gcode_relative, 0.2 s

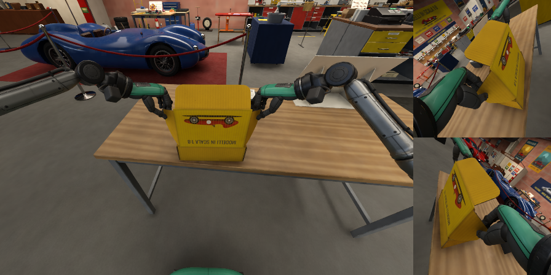R 568 -154 975, 10 23 -97, 59 77 25, 0, tips 15 40 124, 22 52 126, 5 53 124, -13 47 121, -28 49 109. L 567 153 974, 11 -23 -97, -59 77 -25, 0, tips 16 -39 123, 23 -52 125, 4 -50 125, -13 -47 122, -28 -49 110. Base. Head 2 35. Camera 155 3 1271, 71 2 -70, 3 -100 0

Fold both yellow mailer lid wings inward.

T1 G91 G1 X4.9 Y6.4 Z-0.9 A3.2 B-1.7 C7.5 S0.0
T2 G91 G1 X4.8 Y-6.2 Z-1.0 A-2.8 B-1.6 C-7.2 S0.2
